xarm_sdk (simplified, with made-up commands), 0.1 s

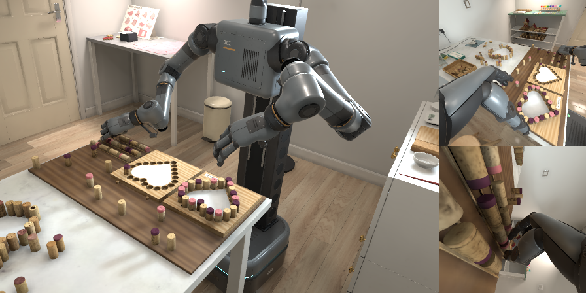R 488 -367 40, 10 -76 -64, 99 0 15, 13, tips 17 25 124, 25 66 125, 6 44 75, -13 40 66. L 512 328 282, -36 -36 -86, -82 57 10, 96, tips 17 13 122, 29 -106 123, 6 -107 125, -18 -107 121. Base. Camera 1107 771 675, -67 -58 -47, -68 74 6
right.set_servo_cartesian([488.2, -366.7, 40.1, 166.5, 48.5, 80.0])
right.set_gripper_position(115)
right.move_thumb(16.7, 25.4, 123.7)
right.move_index(25.2, 66.1, 125.3)
right.move_middle(5.6, 43.7, 74.8)
right.move_ring(-13.1, 40.3, 66.4)
left.set_servo_cartesian([512.4, 328.4, 281.7, 173.2, -29.6, -121.4])
left.set_gripper_position(850)
left.move_thumb(16.9, 12.7, 121.9)
left.move_index(29.1, -106.0, 123.5)
left.move_middle(5.6, -106.9, 124.6)
left.move_ring(-18.0, -107.0, 121.0)
base.move(0.0, 0.0, 0.0)

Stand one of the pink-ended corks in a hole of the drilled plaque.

right.set_servo_cartesian([488.4, -366.6, 33.0, 166.5, 48.5, 80.0])
right.set_gripper_position(59)
right.move_thumb(16.7, 29.8, 123.7)
right.move_index(24.2, 60.2, 125.3)
right.move_middle(5.6, 43.7, 74.9)
right.move_ring(-13.3, 40.2, 65.9)
left.set_servo_cartesian([512.3, 328.3, 281.8, 173.2, -29.6, -121.5])
